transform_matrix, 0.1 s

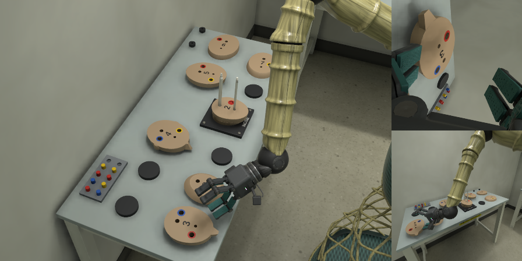R 662 286 894, 65 66 -38, 26 27 93, 105. Base. Camera 483 945 1932, 21 -65 -73, -95 -31 0
matrix: -0.715 0.261 0.648 0.662 0.699 0.271 0.662 0.286 -0.003 0.926 -0.377 0.894; gripper: 0.105
base: 0.000 0.000 0.000

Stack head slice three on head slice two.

matrix: -0.715 0.261 0.648 0.662 0.699 0.272 0.662 0.287 -0.003 0.926 -0.377 0.887
